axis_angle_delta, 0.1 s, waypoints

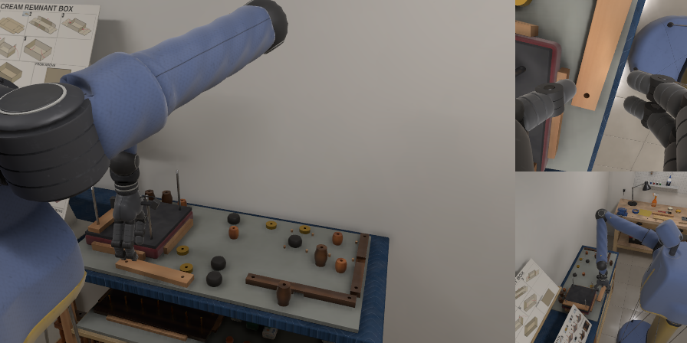R 505 -33 104, 0 0 -100, -99 -17 0, 54, tips 0 -39 177, 15 37 178, -15 37 178. Base. Camera -352 -666 801, 87 27 -41, 30 -95 1

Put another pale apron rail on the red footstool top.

position: 0.6 -3.5 0.0; rotation: -0.02 0.02 -1.00 11.0; gripper: 5.3; thumb: 0.0 0.0 0.0; index: 0.0 0.0 0.0; middle: 0.0 0.0 0.0
base: 0.0 0.0 0.0
